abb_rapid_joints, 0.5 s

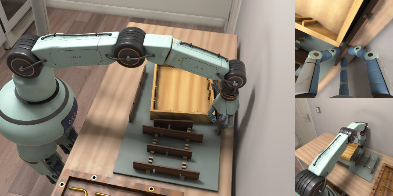R joints -4 67 37 0 72 0, 691 50 55, -1 0 -100, 100 8 -1, 23, tips 0 -19 146, 17 10 147, -17 10 147. Torso joints 312. Base. Camera 578 -768 1024, -14 67 -73, 98 21 0
MoveAbsJ [-4.0,66.9,36.7,-0.1,72.1,-0.5], vmax, fine, tool0;
g_MoveTo 22.9;
Set_thumb [0.0,-19.2,146.5];
Set_index [16.8,10.0,146.8];
Set_middle [-16.8,9.9,146.8];
Set_torso [311.8];
Set_base [0.0,0.0,0.0];

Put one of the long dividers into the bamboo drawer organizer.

MoveAbsJ [-3.9,67.2,37.4,-0.1,70.9,-0.5], vmax, fine, tool0;
g_MoveTo 0.0;
Set_thumb [0.0,-9.6,146.5];
Set_index [7.6,4.5,147.0];
Set_middle [-7.6,4.4,147.0];
Set_base [-0.1,0.0,0.0];
